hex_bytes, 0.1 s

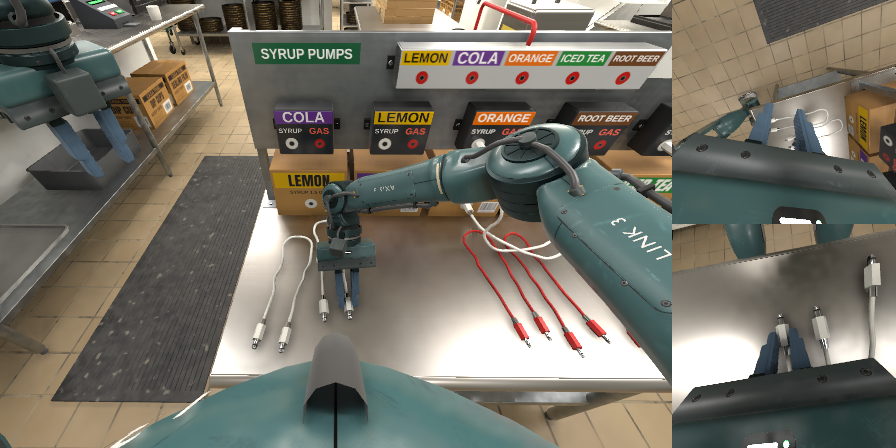R 24 505 277, 6 81 -58, -100 0 -10, 16. L -299 198 312, -7 100 5, 51 0 86, 30. Base. Head 0 46. Camera 520, 0 72 70, 100 0 0

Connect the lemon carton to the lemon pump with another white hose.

81B8007DC800800800FFF7318428A483786D69FB87800800800800800
